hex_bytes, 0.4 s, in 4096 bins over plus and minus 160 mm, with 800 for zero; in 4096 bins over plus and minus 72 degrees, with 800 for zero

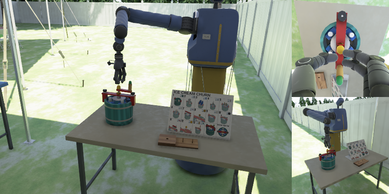R -183 522 1696, 0 100 2, 29 -2 96, 11, tips 0 -18 159, 15 15 160, -15 15 160. Base. Camera 822, 0 35 94, 100 -1 0

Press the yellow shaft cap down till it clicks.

80880582280C7FA801FCD8008667CE8007BC7E18007AF7E18008007FF
